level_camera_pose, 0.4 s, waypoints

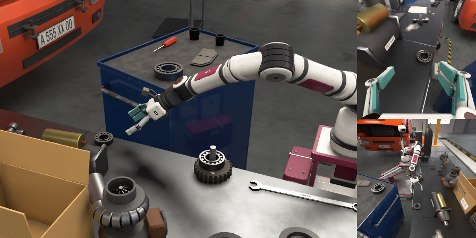R -168 818 1338, -79 61 5, 6 0 100, 100. Camera 924, 0 51 86, 100 0 0
R458704585421561505506500600100

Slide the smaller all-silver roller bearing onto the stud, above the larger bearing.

R434709596420559510513500599100
